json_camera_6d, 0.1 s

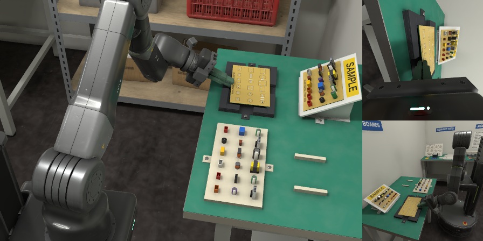R 145 -118 1489, 88 41 24, 46 -60 -66, 2. Base. Camera 960, 1 -72 -69
{"arm": {"position": [0.145, -0.118, 1.489], "rotation": [0.127, -0.687, 0.716, 0.458, -0.599, -0.656], "gripper": 0.002}, "base": [0.000, 0.000, 0.000]}

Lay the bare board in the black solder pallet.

{"arm": {"position": [0.145, -0.119, 1.489], "rotation": [0.126, -0.688, 0.714, 0.459, -0.598, -0.657], "gripper": 0.012}, "base": [0.000, 0.000, 0.000]}
